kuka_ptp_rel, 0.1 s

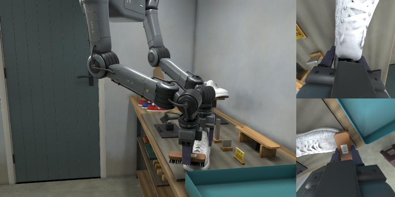R joints -4 -7 12 83 -10 -81 -6, 391 -232 83, -1 14 -99, 6 -99 -15, 35. L joints 12 -6 -35 59 -9 -72 -44, 406 -3 60, 0 0 -100, -100 -5 0, 64. Torso joints 727. Base. Camera 542 -1048 463, -34 92 -21, 94 35 2

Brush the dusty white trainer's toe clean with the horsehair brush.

R: PTP_REL {A1 -0.68, A2 -0.18, A3 -2.67, A4 1.26, A5 1.13, A6 -0.54, A7 1.46}
R: GRIP(25.5)
L: GRIP(58.0)
